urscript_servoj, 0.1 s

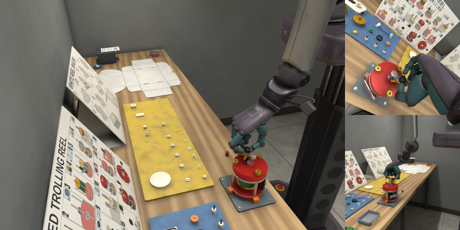R joints -53 63 -6 125 30 -40 15, 354 225 129, 0 0 -100, 99 14 0, 13, tips 17 27 106, 17 66 108, 6 44 74, -10 40 66, -21 39 59. Torso joints 887. Base. Camera 629 773 614, -11 -84 -53, -99 15 -3
servoj([-0.9258, 1.0970, -0.1111, 2.1800, 0.5217, -0.6929, 0.2636])
rq_move(221)
set_thumb([0.017, 0.027, 0.106])
set_index([0.017, 0.066, 0.108])
set_middle([0.006, 0.044, 0.074])
set_ring([-0.010, 0.040, 0.066])
set_little([-0.021, 0.039, 0.059])
set_torso([0.887])
set_base([0.000, 0.000, 0.0000])

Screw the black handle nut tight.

servoj([-0.8756, 1.1015, -0.1110, 2.1922, 0.3626, -0.7322, 0.2518])
set_ring([-0.010, 0.041, 0.067])
set_base([0.000, 0.000, 0.0002])
